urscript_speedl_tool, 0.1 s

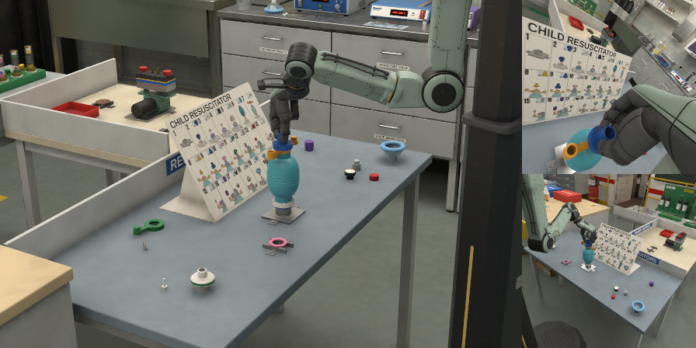R 42 756 2058, 0 100 0, -20 0 98, 18, tips 19 36 148, 31 72 150, 9 74 150, -14 52 67. Base. Camera 994, -1 39 92, 100 2 0

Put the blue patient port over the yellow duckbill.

speedl(in_tool([0.000, 0.000, 0.000, -0.01, 0.00, 0.76]), a=5)
rq_move(248)
set_thumb([-0.012, -0.110, 0.041])
set_index([0.013, 0.054, 0.021])
set_middle([-0.002, 0.040, 0.018])
set_ring([0.000, 0.000, 0.000])
set_base([0.000, 0.000, 0.00])
